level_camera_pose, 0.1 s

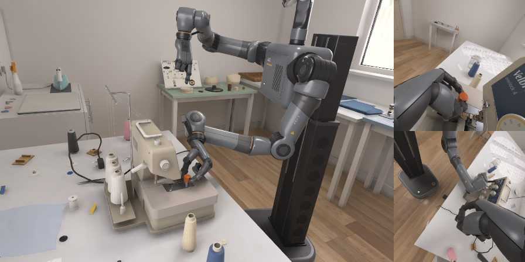R -58 189 1142, -28 83 49, 26 55 -79, 0, tips 35 77 95, 30 110 121, 6 40 65, -13 38 60. L 1 450 690, -49 62 -61, -84 -14 53, 6, tips 18 -31 123, 25 -62 125, 6 -45 64, -14 -43 56. Base. Camera 1312, 2 38 92, 100 -6 0
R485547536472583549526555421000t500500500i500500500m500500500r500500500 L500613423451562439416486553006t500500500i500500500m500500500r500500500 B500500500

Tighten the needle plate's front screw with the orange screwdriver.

R485547535 L500613422447562442420486558000t503478492i498523490
